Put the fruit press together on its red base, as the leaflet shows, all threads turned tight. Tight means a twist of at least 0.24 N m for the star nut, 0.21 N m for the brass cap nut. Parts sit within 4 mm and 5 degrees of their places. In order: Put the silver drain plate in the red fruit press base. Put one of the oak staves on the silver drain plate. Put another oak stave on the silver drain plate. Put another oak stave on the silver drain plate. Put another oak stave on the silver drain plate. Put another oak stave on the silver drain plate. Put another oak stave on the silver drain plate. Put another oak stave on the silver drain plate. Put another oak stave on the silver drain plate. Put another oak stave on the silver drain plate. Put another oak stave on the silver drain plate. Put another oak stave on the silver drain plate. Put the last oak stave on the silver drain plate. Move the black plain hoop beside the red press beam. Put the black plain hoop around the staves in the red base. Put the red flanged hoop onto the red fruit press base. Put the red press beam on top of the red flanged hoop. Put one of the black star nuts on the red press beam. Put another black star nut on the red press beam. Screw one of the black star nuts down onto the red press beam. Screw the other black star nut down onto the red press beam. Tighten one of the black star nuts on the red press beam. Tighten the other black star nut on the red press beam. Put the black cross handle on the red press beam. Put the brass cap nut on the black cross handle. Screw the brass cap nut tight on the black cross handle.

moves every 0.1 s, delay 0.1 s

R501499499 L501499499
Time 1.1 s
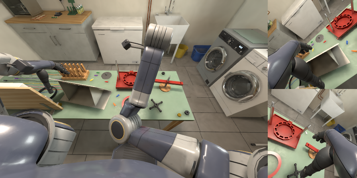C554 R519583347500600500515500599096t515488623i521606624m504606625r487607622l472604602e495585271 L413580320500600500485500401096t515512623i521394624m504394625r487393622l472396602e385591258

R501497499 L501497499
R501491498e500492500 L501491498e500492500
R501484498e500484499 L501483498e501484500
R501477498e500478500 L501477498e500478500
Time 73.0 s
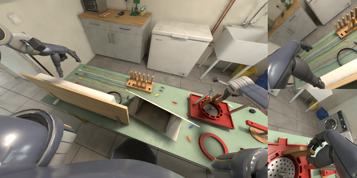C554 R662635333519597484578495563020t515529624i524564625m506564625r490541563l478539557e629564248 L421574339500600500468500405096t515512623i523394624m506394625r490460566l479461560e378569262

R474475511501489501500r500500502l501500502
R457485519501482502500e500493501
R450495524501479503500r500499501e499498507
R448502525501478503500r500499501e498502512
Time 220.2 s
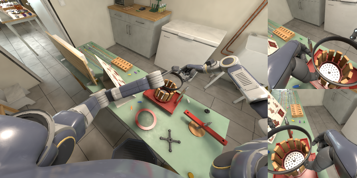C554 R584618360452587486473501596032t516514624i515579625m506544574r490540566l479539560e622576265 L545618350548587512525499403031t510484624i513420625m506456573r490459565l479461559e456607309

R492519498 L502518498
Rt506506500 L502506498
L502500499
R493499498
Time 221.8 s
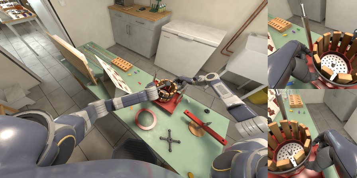C554 R584646361452586486473501596032t515514625i515579625m506544574r490540566l479539560e616589267 L544645351547588512526499403031t510485624i514420625m506456573r490459565l479461559e452615301

R493524498500500501500 L502524498
R493520498 L502520498e500502497
R493514499 L502513498
R493507499t506505499 L502506499
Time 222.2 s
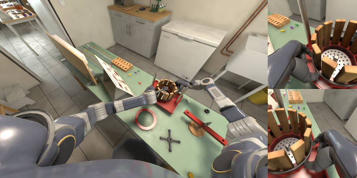C554 R584656361451586486473500596032t515514625i515579625m506544574r490540566l479539560e612595268 L544656351547588512526499403031t510485624i514420625m506456573r490459565l479461559e451618298

R493502498
hold
hold
R497500499t506503500i502498500 L499499498
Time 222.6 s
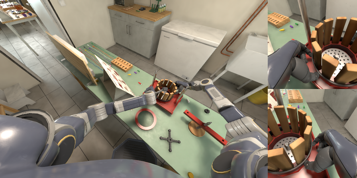C554 R584657361451586486473500596032t515514624i515579625m506544574r490540566l479539560e611596269 L544657351547588512526499403031t510485624i514420625m506456573r490459565l479461559e451618297

R500500500t506497500i502504500 L496499497t505501500i502500500r500500501
R503499501t504496500i501505500 L493499497t504505500i501497500
R505496502t503495500i500506500 L492496497t502507500i500494500m500500501l500500501
R504485501t499495500i499504500 L494486497t501506500i500494500
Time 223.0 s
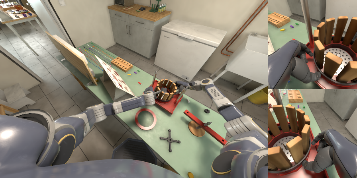C554 R585657362451586486473501596037t520512624i517583625m506544574r490540566l479539560e611596270 L542657350547587512525499403035t515488624i515419625m506456573r490459565l479461559e449619296

R501473499t496496500 L497473499
R499460499t495498500i499501500e513481496 L499459500e502489515
R499450499e515475497 L499451499t500501500e504485520
R499446499e513474498 L499448499e506483520
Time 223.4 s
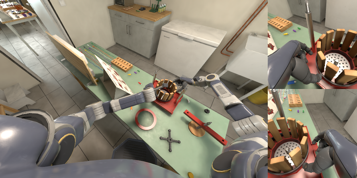C554 R586644362451586486473500596042t516507624i516586625m506544574r490540566l479539560e614591269 L542643350548587512525500403042t515492624i515414625m506456574r490459566l479461560e449617298

R499446499e511475500 L499451499e508483519
R498445499e510473501 L499461499
R498446499 L499473499
R499447500 L499485500
